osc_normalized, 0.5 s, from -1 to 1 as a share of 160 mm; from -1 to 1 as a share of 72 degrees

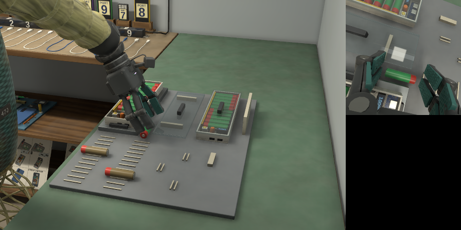R 588 46 54, 50 1 -87, 2 -100 0, 76. Camera 879 -876 541, -22 87 -44, 97 25 1

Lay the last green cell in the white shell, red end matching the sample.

[0.003, -0.002, -0.071, -0.001, 0.001, -0.007, -0.35]
